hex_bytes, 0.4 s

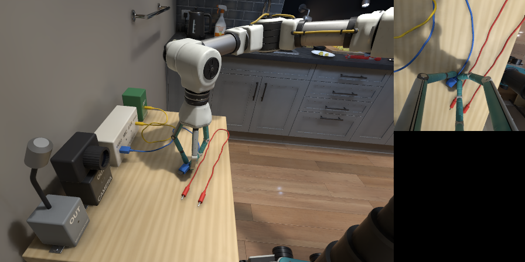R 10 428 441, -1 100 -3, 90 0 -43, 7, tips 0 -15 199, -1 1 199, -12 8 199. Camera 445, 4 58 82, 100 -6 0

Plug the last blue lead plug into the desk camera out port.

8008007AC800800800FFF80082D7FA7D37E67EF82E7E17EF
